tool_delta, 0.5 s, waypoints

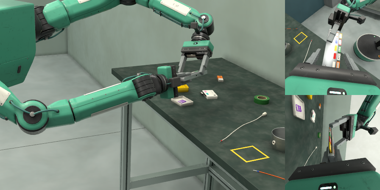R 178 537 1625, 76 2 65, -14 -97 20, 13. L 198 530 1683, -27 70 -66, -81 21 55, 80. Camera 1553, 1 35 94, 100 -3 0

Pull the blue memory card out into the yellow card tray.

R499500500504500515488 L508502481507493497499
